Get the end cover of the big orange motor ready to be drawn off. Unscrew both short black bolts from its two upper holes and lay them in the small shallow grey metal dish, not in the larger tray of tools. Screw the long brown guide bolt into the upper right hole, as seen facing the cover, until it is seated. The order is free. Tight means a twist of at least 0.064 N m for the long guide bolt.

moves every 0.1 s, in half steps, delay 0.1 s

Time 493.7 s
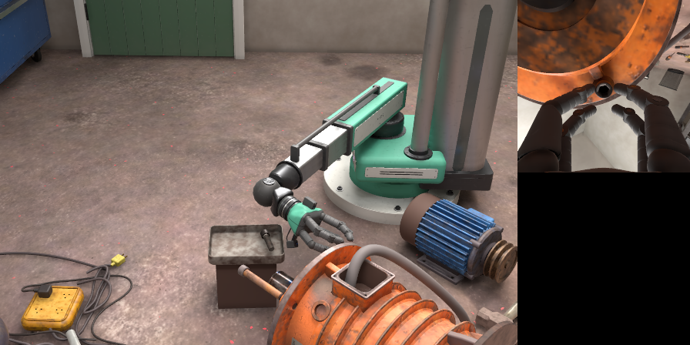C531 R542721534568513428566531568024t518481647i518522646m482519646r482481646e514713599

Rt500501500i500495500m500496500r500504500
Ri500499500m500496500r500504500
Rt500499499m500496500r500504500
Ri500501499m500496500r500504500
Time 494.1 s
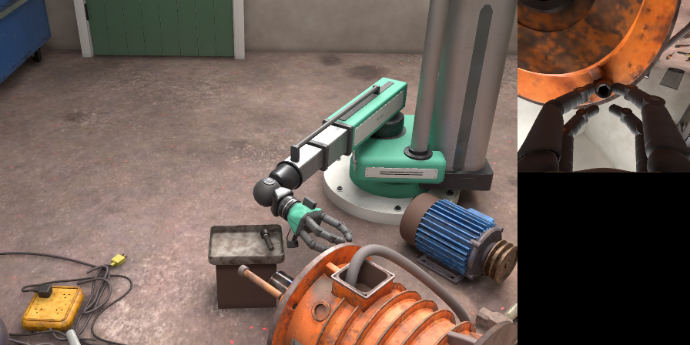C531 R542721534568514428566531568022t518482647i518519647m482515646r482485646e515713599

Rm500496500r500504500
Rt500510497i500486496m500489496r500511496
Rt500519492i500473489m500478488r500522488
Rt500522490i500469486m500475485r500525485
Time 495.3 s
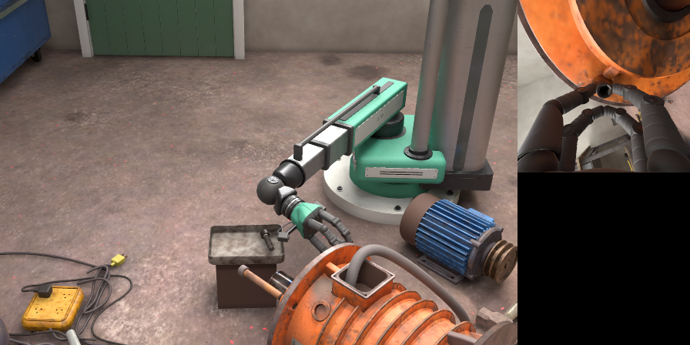C531 R544724536567519428500597526017t519485645i518518646m482505643r482495643e517713601

R496518502431476584500
R492518499431474584500i501464480
R490516497436476578500t499516493i500472486m500482490r500518490
R493510495459484549500t500506498i500490496m500493497r500506497
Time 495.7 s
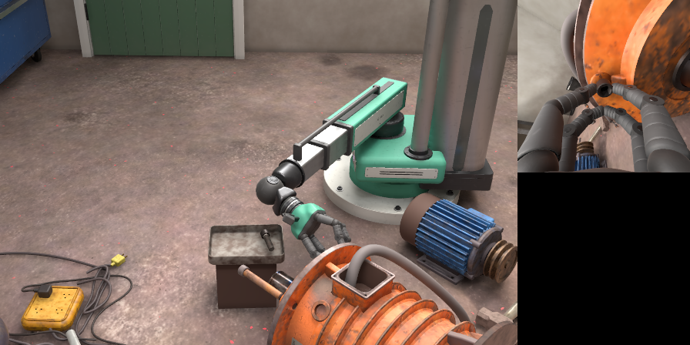C531 R543728537566524429443577473017t519485645i518517647m482505643r482495643e516713601

R498506496486494518500t500499500i500502500m500501500r500499500
Rt500498500i500503500m500502500r500498500
Rt499498500i500505500m500503500r500497500
Rt499497500i500506500m500504500r500497500
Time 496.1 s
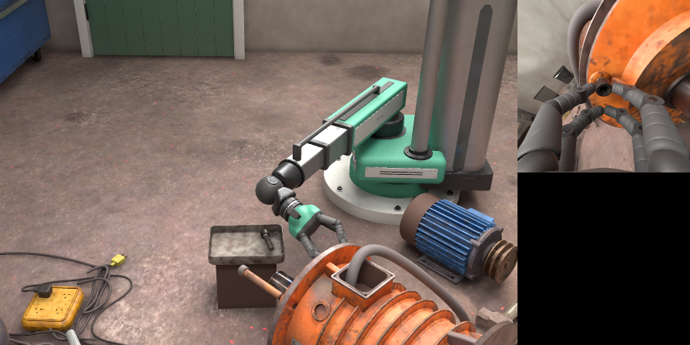C531 R542729537565526429433564462020t520481646i518518647m482507644r482493643e516713601

Rt500498499i500507500m500503500r500497500
Ri500508500
Ri500509501
Rt500502500i500509501
R502498496505500491500i500510501
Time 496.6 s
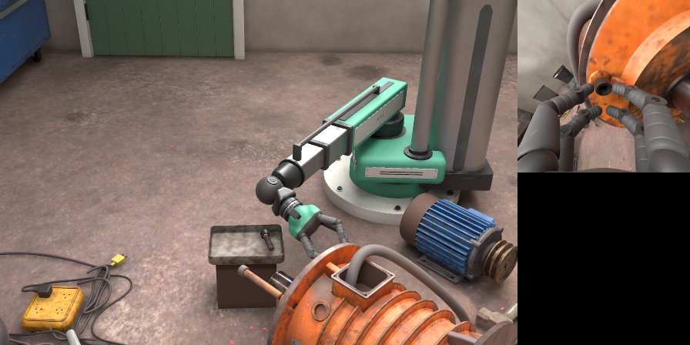C531 R542729537565526429433564462024t519479645i518519646m482511644r482490643e516713601

R502494500530510462500i500511502
R504490504557520433500t500501500i500511502
R506486501567524418500i500512502
R504484498569524414500i500511502
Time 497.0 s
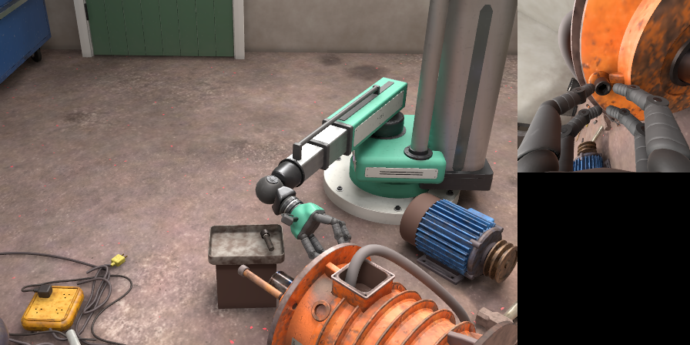C531 R543727538567523429456589489026t519481645i518523646m482511644r482490643e516713602

R502484496571524414500
R500484496571522416500i500496500
R497484494571520416500t500503499i500492499
R495484491569518418500
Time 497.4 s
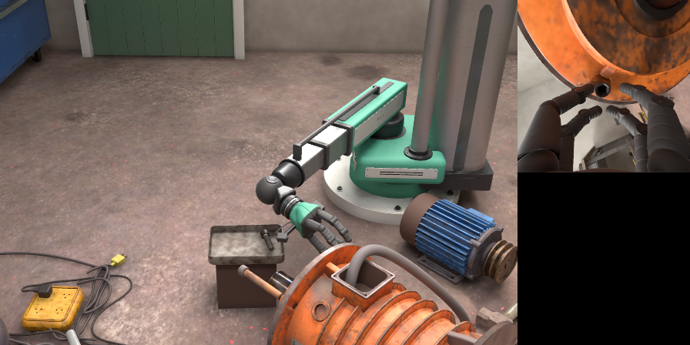C531 R543724537567517428521589541033t519480645i518529647m482511644r482490643e516713602

R494488487569516418500
R494492487568514422500t499498501i500496500m500502503r500497503
R497496492543508453500t499497501i500495500r500498503
R500498496514504484500i500495500m500500503r500499503
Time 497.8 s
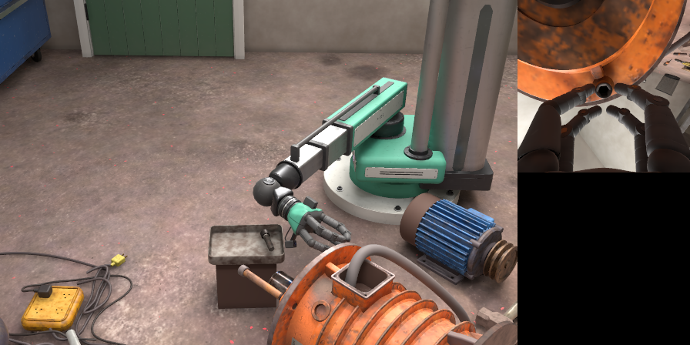C531 R542721534568514428565535568026t519480646i518523647m482512645r482488645e514713599

Rt500498501i500495500m500498501r500503501
R500500500500500500500i500495500
Rt500502500i500496499m500496499r500503499
Rt500510497i500486495m500486494r500513494
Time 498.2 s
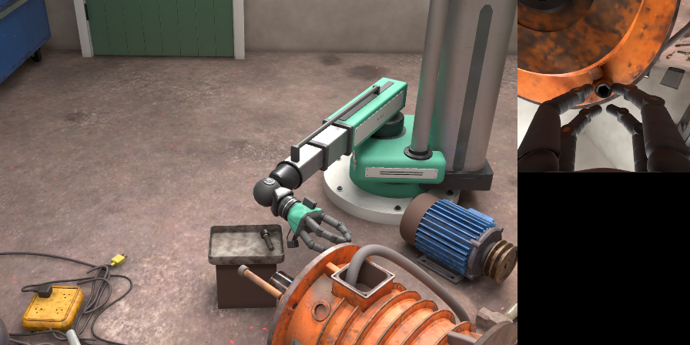C531 R542721534568513428566531568025t518478647i518519647m482511647r482490647e515713599

R500500500t500518492i500474487m500475486r500524486
Rt500522489i500466481m500471480r500529481
Rt500520490m500473482r500527483
R498500502495498507500t500521491i500466482m500472483r500528483
R503504506468494536500m500472483
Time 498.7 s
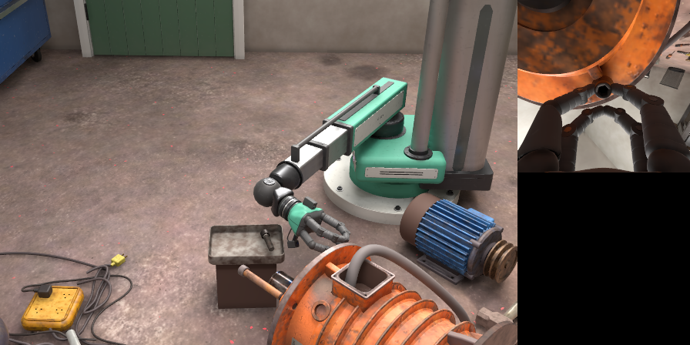C531 R542721534568513428566531568017t519483645i518516646m482504644r482495644e515713599

R507508509441488567500
R507512511430484580500m500472482
R505514509429482582500
R503516508429480584500
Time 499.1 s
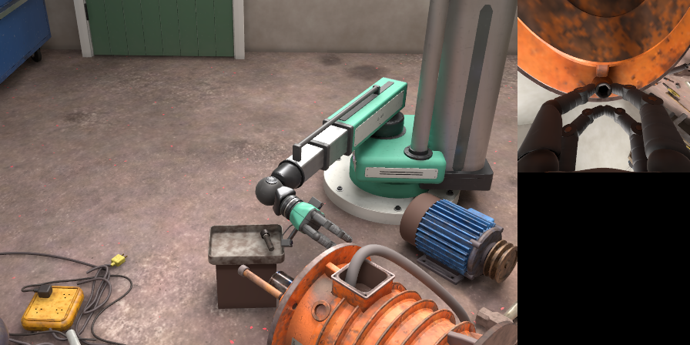C531 R543722536568516428539575553017t519483645i518516646m482504644r482495644e516713600

R501516506431480584500i500465480
R498518502431478584500
R494518501431476584500
R492518499431474584500
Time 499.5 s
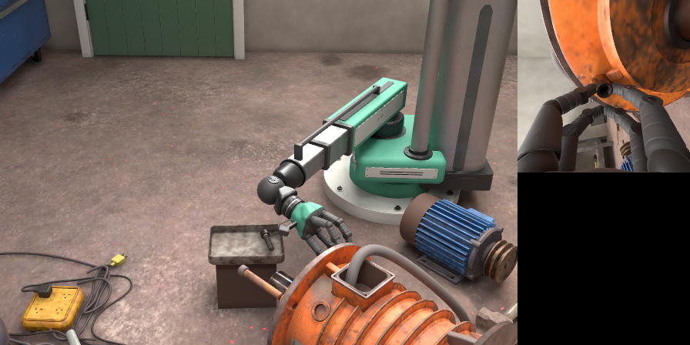C531 R544726537567521429476597506017t519484645i518517647m482504644r482495644e517713601

R490516497436476578500t499515494i500472486m500478487r500522488
R493510495459484549500t500505498i500490496m500492496r500508496
Rt500499500i500501500m500501500r500499500
Rt500499500i500503500m500502500r500498500
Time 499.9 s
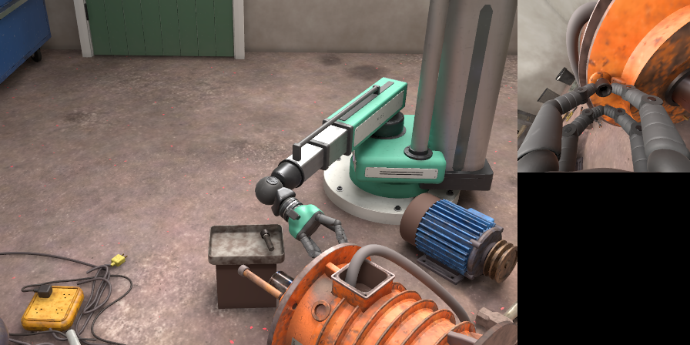C531 R542729537566526429434565462017t519483645i518516647m482505644r482494644e516713601

Rt499498500i500505500m500503500r500497500
Rt500497500i500506500m500503500r500497500
Rt499494500i500507499m500512501r500489501
Rt499493501m500513502r500488502
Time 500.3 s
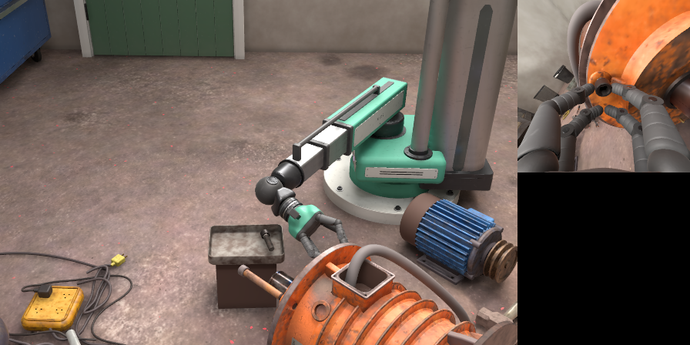C531 R542729537566526429433564461022t519479645i518517647m482509645r482491644e516713601

Rt499497501i500508500r500489502
Rt500501501i500509500m500506501
R502498498505502491500t500504500m500503500
R502494502530510462500t500503500i500509501m500502500
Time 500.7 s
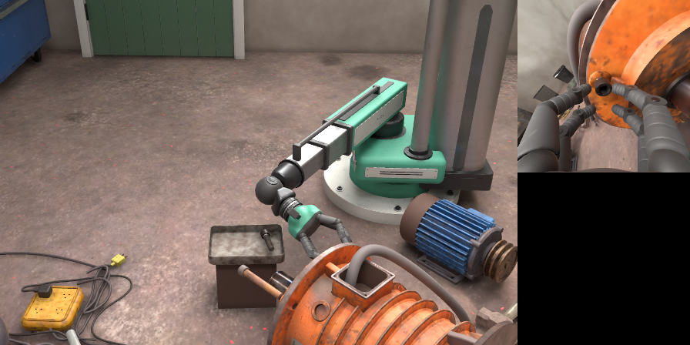C531 R542729537566526429433564462027t518476646i518519645m482521646r482479647e516713601

R504490504555520433500i500509502r500499500
R506486503567524418500i500509502
R506484499571524414500i500509502
R504484498569522414500i500503501
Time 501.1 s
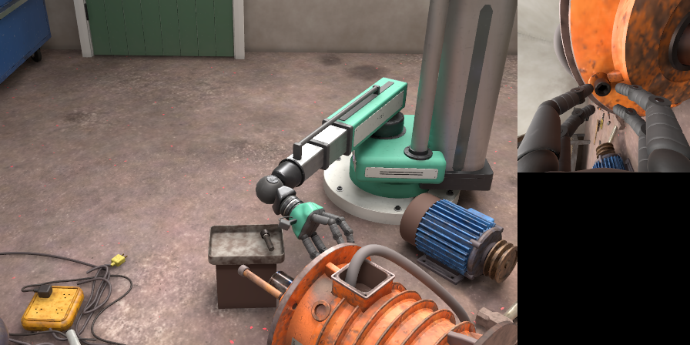C531 R543726538567522429472596503032t518478646i518526647m482522646r482478647e516713602

R500484496569522416500i500496500
R495484494569520418500i500494500
R495484492569518418500
R495488489571516418500
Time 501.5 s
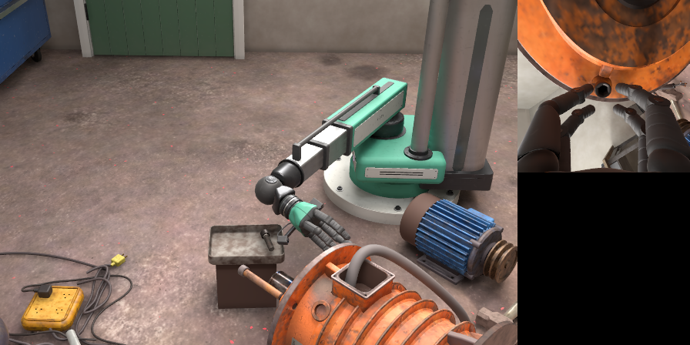C531 R543723536567516428536579551030t518478646i518524647m482522646r482478647e516713601

R494492485566514424500t500504500i500496500m500496500r500504500
R497496490541508453500i500494500m500495500r500505500
R500500498514502482500t500504500r500505500
R500500500t500504500i500494500m500495500r500505500
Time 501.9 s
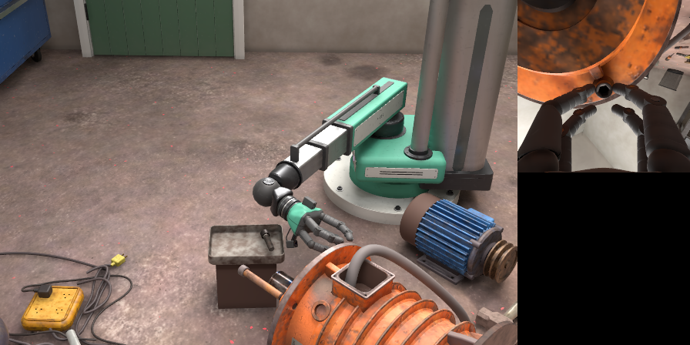C531 R542721534568513428566532568023t518481646i518520647m482519646r482481647e514713599

Rt500499500i500499499m500495500r500505500
Rt500499500r500505500
Ri500500499m500495500r500505500
Rt500505499i500492498m500495498r500506498
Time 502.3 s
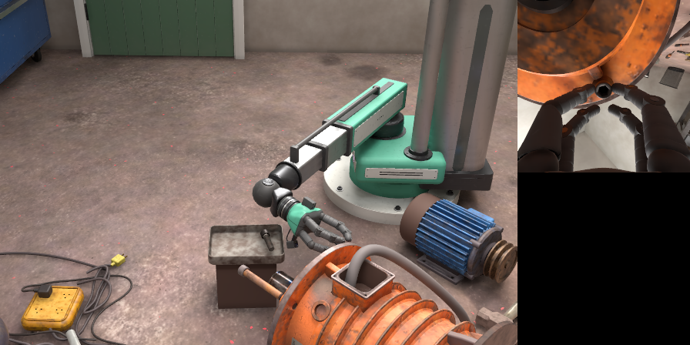C531 R542721534568513428566531568023t518481647i518519647m482514646r482487647e514713599

Rt500515495i500479492m500482492r500517492
Rt500523490i500467484m500472484r500527484
R500500500497500506500t500524488i500464481m500473483r500527483
R505504506470494536500t500525488i500464480m500475484r500526484
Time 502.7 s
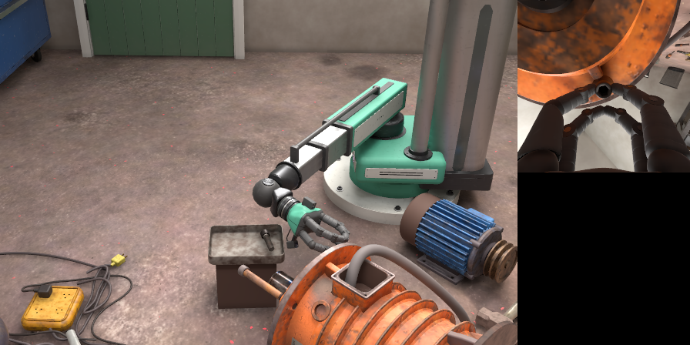C531 R542721534568513428566532568017t519484646i518517646m482505643r482495643e514713599

R509508509441488567500
R509512511430484580500
R507514509431482582500
R505516508431480584500
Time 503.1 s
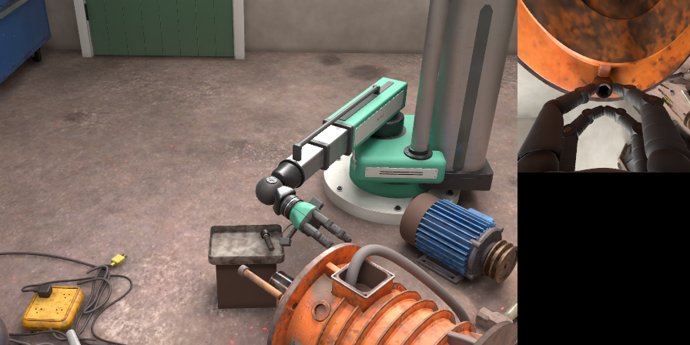C531 R543723536567516428532582548017t519484646i518517646m482505643r482495643e516713601

R501518506431478584500
R498518504431478584500
R494518501431476584500
R492518499431474584500t499523489i500462478
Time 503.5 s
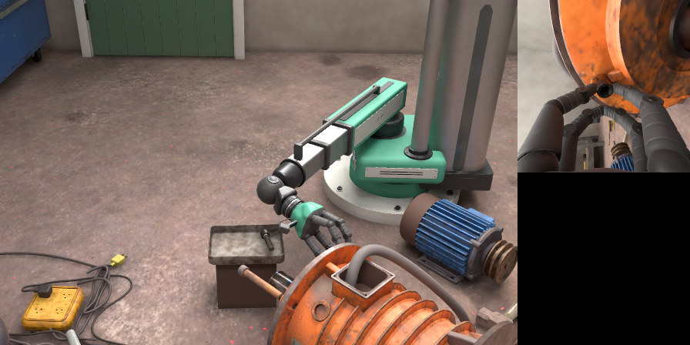C531 R543726537567521429468595499017t519485646i518518647m482505643r482495643e517713601

R490516497436476578500t499517492i500470485m500481489r500520489
R494512497461486549500t500506498i500489496m500493497r500507497
R498506496486494518500t500499500i500501500m500501500r500499500
Rt500498500i500503500m500502500r500498500
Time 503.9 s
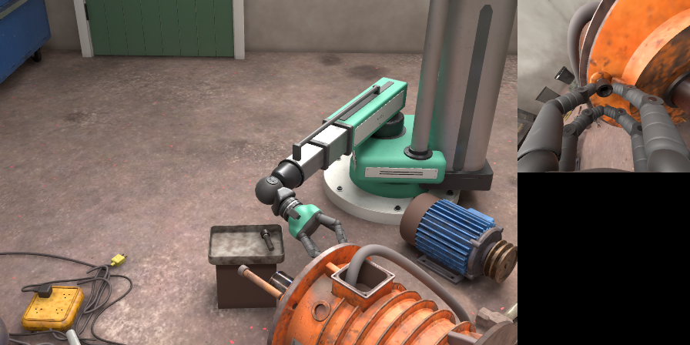C531 R542728537566526429434565462018t520483646i518518647m482506643r482494644e516713601

Rt500498500i500504500m500503500r500497500
Rt500497500i500506500m500503500r500497500
Rt499495500i500507500m500510502r500489502
Rt499495500i500508499m500512502r500488502
Rt499498500i500508500m500511502r500489502
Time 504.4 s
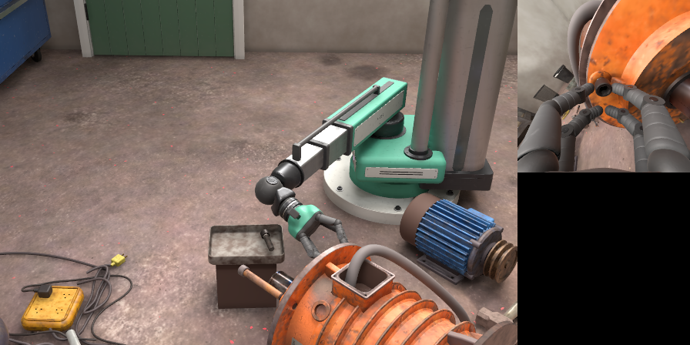C531 R542729537566526429433563461024t519479646i518518647m482510644r482490644e516713601

Rt500501500i500509500
Rt500502500m500504501
Ri500510502r500498501
Ri500511502
hold
Ri500512502
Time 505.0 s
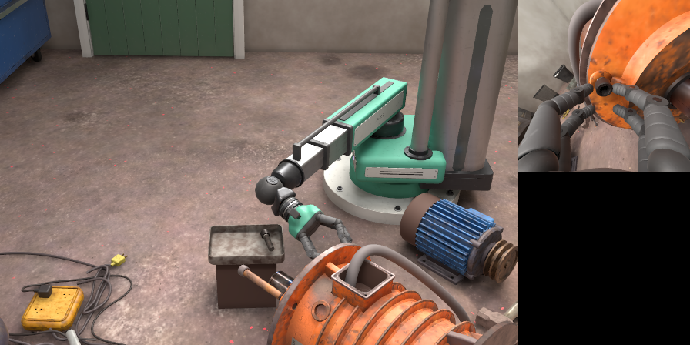C531 R542729537566526429433563461026t519478646i518520645m482522646r482478647e516713601

Ri500512503
Ri500513503
Ri500514503
Ri500514503
Ri500514503
Ri500515503
hold
R500500496507502491500i500515503
R502496500532512462500i500516503
R504492502557522431500
R506488501569524418500i500516502
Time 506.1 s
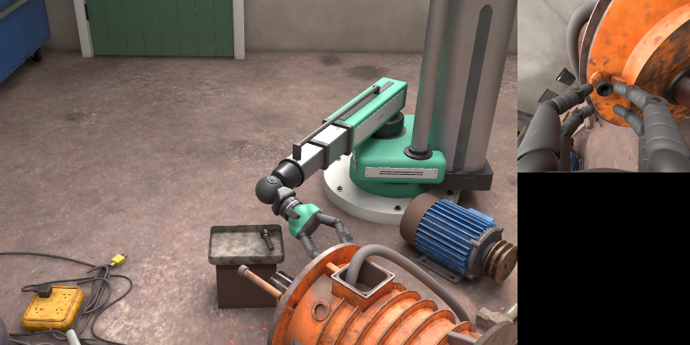C531 R542728537566525429439573470027t519478646i518521647m482522646r482478647e516713601

R506484497571524414500
R503482494571522414500
R499482494569520414500i500503500
R497484494569520416500i500490499
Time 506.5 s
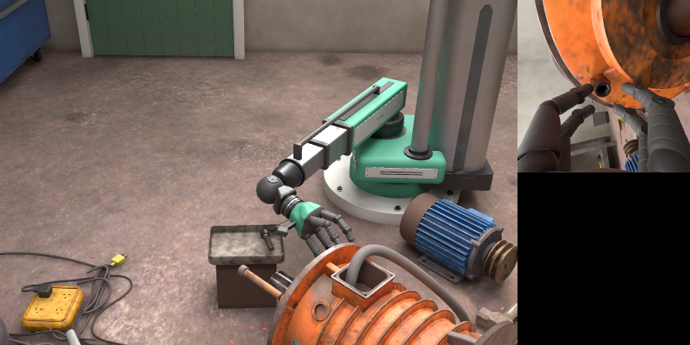C531 R543725537567520428496597523042t519478646i518535649m482522646r482478647e516713602

R495486492571518416500i500487498
R493488489571516418500i500488498
R494490487566516424500t500504501i500494499m500497501r500505500
R497496490541510453500t500504500i500494499m500496500
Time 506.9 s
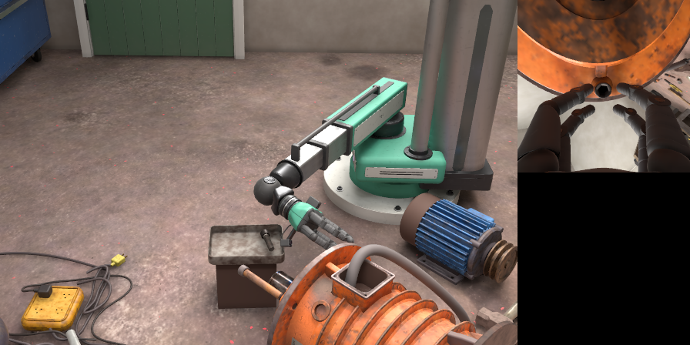C531 R542722535568515428554556563031t519478646i518525647m482522646r482478647e515713600

R500500498514502484500t500505500i500494500m500495500r500506500
R500500500t500506500m500494500r500506500
R500500500500500500500t500501500i500495500m500495500r500506500
Ri500499500m500495500r500506500
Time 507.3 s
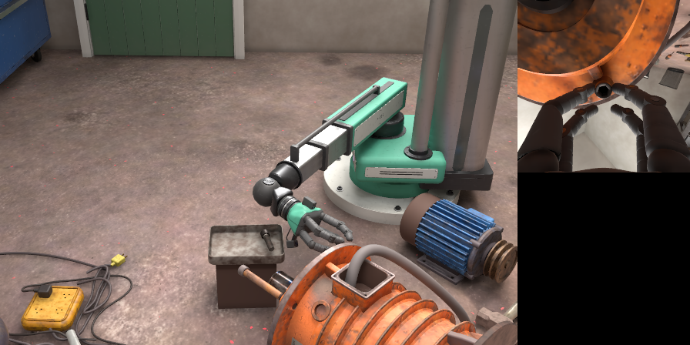C531 R542721534568514428566531568022t519482647i518519647m482517647r482484647e514713599

Rm500495500
Rt500512496i500487495m500488495r500512495
Rt500521491i500474488m500477488r500523487
Rt500528487i500464481m500470481r500530480
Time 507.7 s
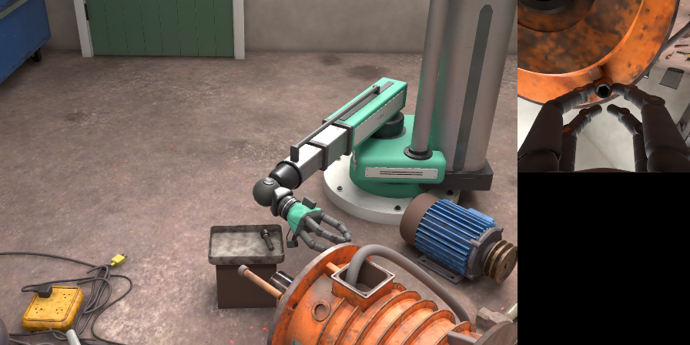C531 R542721534568514428566531568020t519482647i518519647m482510646r482491646e514713599

R500500502494500505500m500475484r500525483
R505504506470494534500i500465481r500525484
R509508509443486565500
R509512511430484580500t499525487
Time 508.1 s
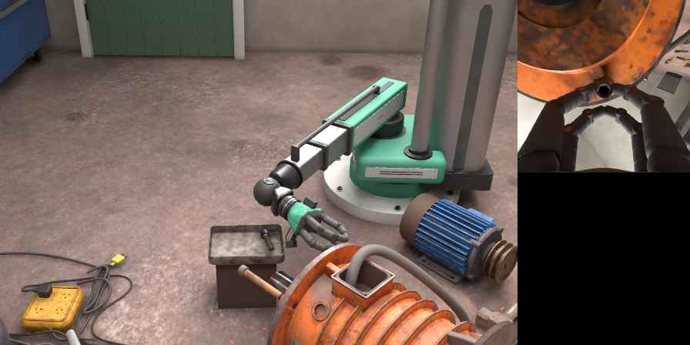C531 R542721535568514428561545565017t519485646i518518646m482506643r482496643e515713599

R507514511429482582500
R505516509429480584500
R503518508431478584500
R498518504431478584500
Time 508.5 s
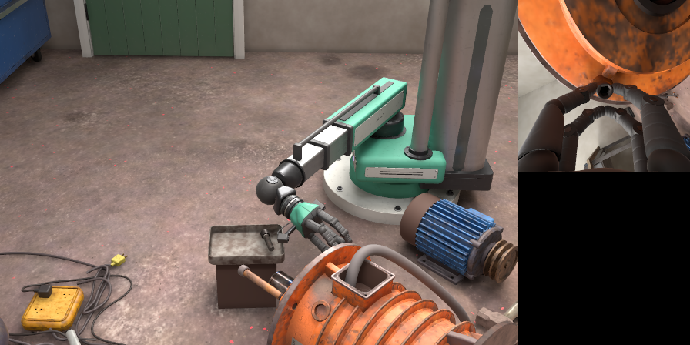C531 R543724536567518428508595531017t520485646i518518647m482506643r482496643e516713601

R496520502433476584500t499524488i500463479
R492520501433474584500
R490518497436476578500t499518492i500471486m500481489r500519489
R492512497461484549500t500506498i500490497m500493497r500507497
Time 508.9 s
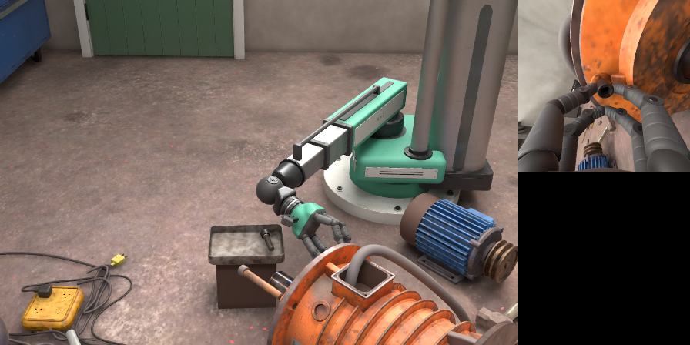C531 R543727537567523429448583478017t520485646i518518647m482506643r482496643e516713601

R496506496486494518500t500499500i500501500m500501500r500499500
Rt500498500i500503500m500502500r500498500
R500502498t499498500i500504500m500503500r500497500
Rt499497500i500506500m500504500r500497500
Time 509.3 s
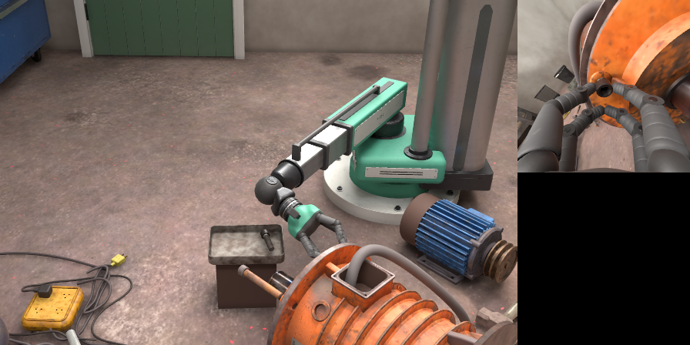C531 R542728537566525429434564461020t520482647i518519648m482508644r482494644e516713601

Rt499495500i500507500m500510502r500489502
R500502496502500498500t499495499i500507499m500511502r500488502
Rt499498500i500508500m500510503r500489503
Rr500493501
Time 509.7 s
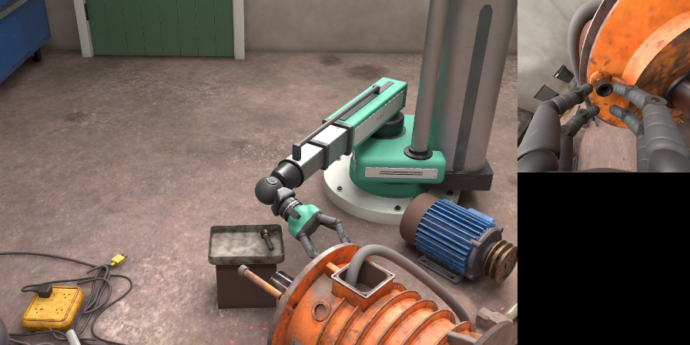C531 R542729537566526429433564461027t519477646i518519646m482517645r482484645e516713601

R500500498505502493500i500510501r500496501
R502494502530512464500t500501500m500502500
R504490504557522431500i500511501
R504486502567524418500i500510502
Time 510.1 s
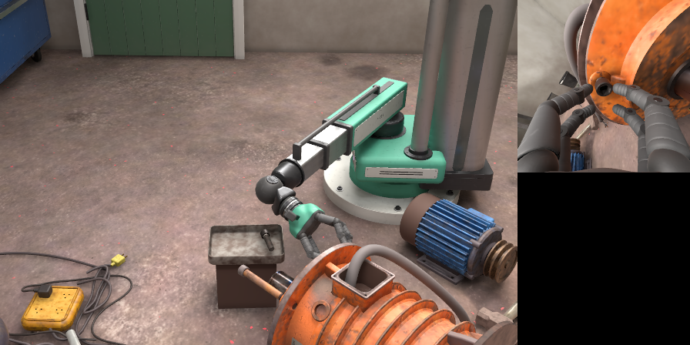C531 R542728538566524429444579476028t518478647i518522645m482522647r482479646e516713601

R504484498569524416500i500509502r500499500
R502484496569522416500
R502484496569522416500i500495500
R497486494569520416500i500492500
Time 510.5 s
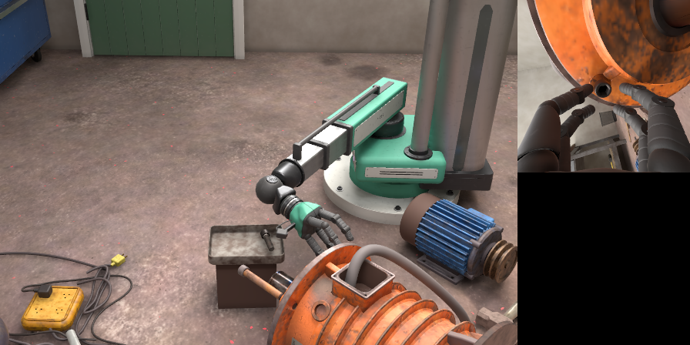C531 R543724537567519428504596529037t518478646i518531647m482522646r482478646e516713602

R495486492571518416500
R493488489571516418500
R492490487566514424500t500504500i500496499m500496500r500504500
R495496491541510453500t500505500i500494499r500505500
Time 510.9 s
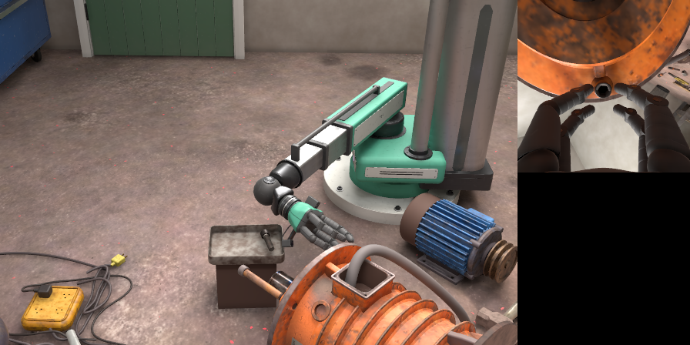C531 R542722535568514428559548565029t518478646i518523647m482522646r482478646e515713600

R500500496514504482500i500494500m500495500
Rt500505500m500495500r500505500
Rt500499500i500501500m500495500r500505500
Rt500499500m500495500r500505500
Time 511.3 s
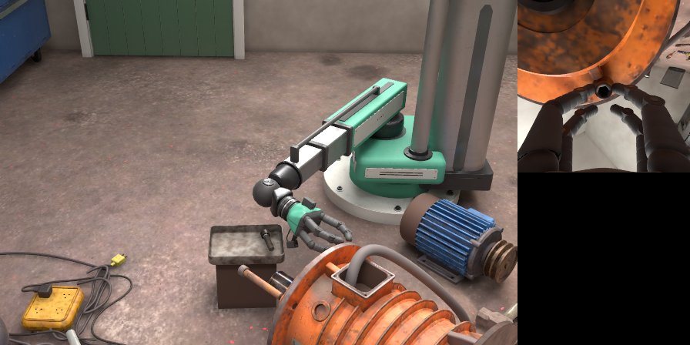C531 R542721534568513428567531568021t518482647i518519647m482517646r482483647e514713599

Rm500495500r500505500
Rt500501500i500499500m500498500r500502500
Rt500511496i500485495m500488495r500512495
Rt500520492i500472488m500476487r500524487
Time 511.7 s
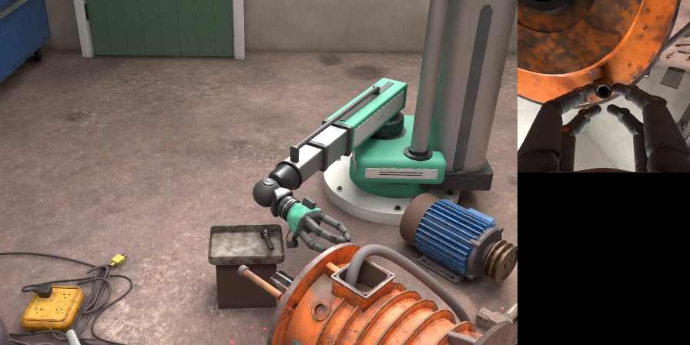C531 R542721534568513428567531568023t518481647i518520647m482512646r482488646e514713599

R500500502497498506500t500522490i500469485m500474485r500527485
R505502506470494536500
R507506509441488565500t500523488i500467482m500476485r500524485
R507510511430484580500t499524488i500466482
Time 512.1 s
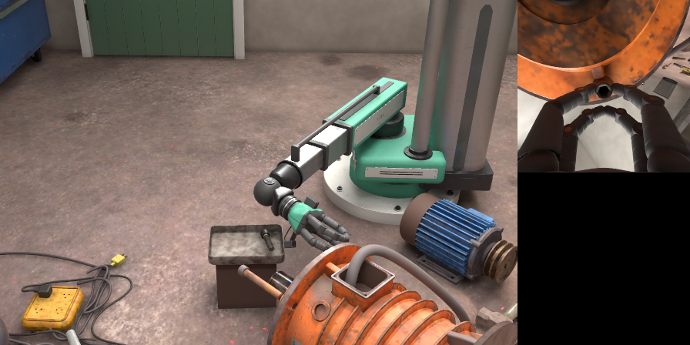C531 R542722535568514428557553563018t519484646i518518646m482505643r482495643e515713599

R507514511429482582500
R505514511431480582500t499523489
R505514511431478584500
R503516510431476586500
